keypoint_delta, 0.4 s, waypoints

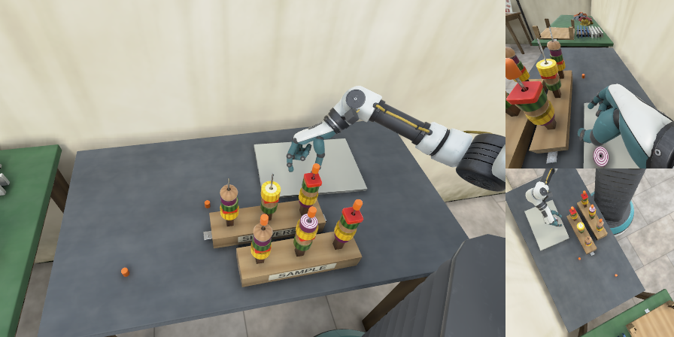R 158 674 575, -11 84 -53, -98 1 21, 29, tips 15 15 125, 15 75 125, 6 43 74, -10 40 66, -21 39 59. Base. Camera 791, 3 76 65, 100 -4 0

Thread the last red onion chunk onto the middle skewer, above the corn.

R562558536489503504484503518t500500500i500503500m500500501r500500501l500500501
